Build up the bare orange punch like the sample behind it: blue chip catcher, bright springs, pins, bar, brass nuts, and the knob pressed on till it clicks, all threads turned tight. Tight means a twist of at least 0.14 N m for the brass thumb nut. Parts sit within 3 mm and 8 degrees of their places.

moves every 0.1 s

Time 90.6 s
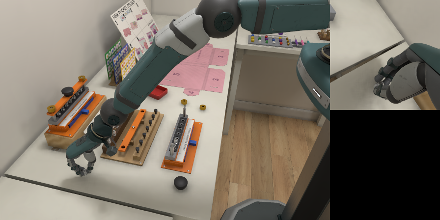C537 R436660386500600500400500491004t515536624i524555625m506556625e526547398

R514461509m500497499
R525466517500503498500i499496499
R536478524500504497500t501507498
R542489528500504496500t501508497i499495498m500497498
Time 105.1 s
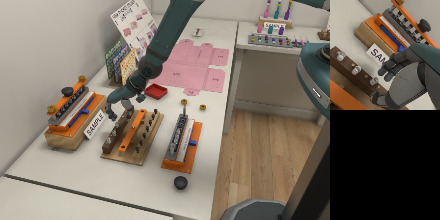C537 R456650436501600500403501523033t515523624i524571625m506571625e532523423

R484500504
R495500501
R500499500500499500500
hold
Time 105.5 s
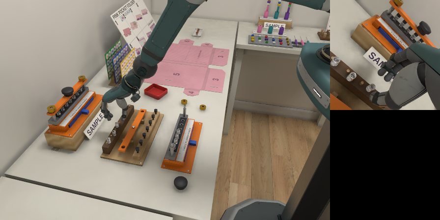C537 R453650437501600500402501522033t515523624i524571625m506571625e532526423

R500500500
R500501500t500505500i500496500m501495500
R500506499
R501511498i500495500m500495500
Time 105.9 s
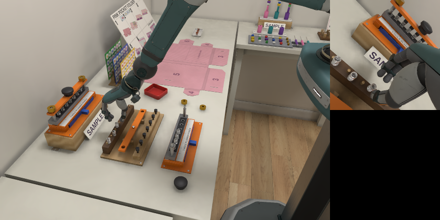C537 R453652437501600500402501522025t515527624i524567625m507566625e531526423

R501514498t500504500i500495500m500495500
R501514499t500504500i500495500m500495500
Rt500504500i500495500m500495500
R500503500t500504500i500495500m500495500
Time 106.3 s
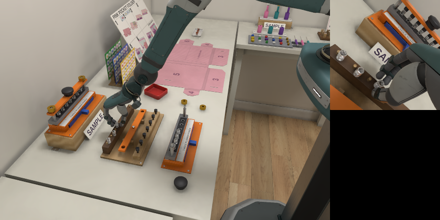C537 R454656436501600500402501522015t516531624i524561625m507561625e530530423

Rt500504500i500495500m500495500
Rt500504500i500495500m500495500
Rt499504500i500495500m500494500
Rt499504500i500495500m500494500
